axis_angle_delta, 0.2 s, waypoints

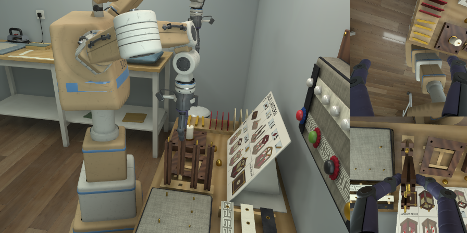R 284 -381 228, 0 0 -100, 32 95 0, 16, tips 0 -17 145, 0 15 146. L 434 186 380, 0 0 -100, 0 -100 0, 126, tips 0 75 146, 0 -74 147. Base. Camera 127 -1153 668, 15 89 -43, 99 -15 3

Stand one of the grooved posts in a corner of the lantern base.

right position: -0.3 8.9 2.0; rotation: -0.87 -0.06 0.48 0.3; gripper: 0.2; thumb: 0.0 1.4 -0.6; index: 0.0 -2.1 -1.0
left position: 0.0 0.0 0.0; rotation: -0.75 -0.66 0.06 0.1
base: 0.0 0.0 0.0
